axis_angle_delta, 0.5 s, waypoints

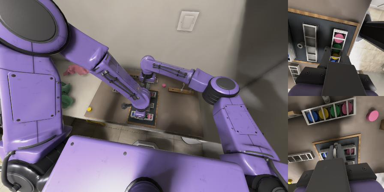R 523 51 72, 0 0 -100, -3 -100 0, 12. L 320 54 57, 0 0 -100, -100 2 0, 35. Base. Head 9 59. Camera 118 11 628, 51 8 -86, 15 -99 0

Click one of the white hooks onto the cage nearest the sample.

right position: 0.0 0.0 -1.5; rotation: 0.74 -0.53 -0.41 0.1; gripper: 0.0
left position: 0.0 0.0 0.1; rotation: 0.54 -0.76 -0.37 0.1; gripper: 2.9
base: 0.0 0.0 0.0
head: 0.0 -0.1
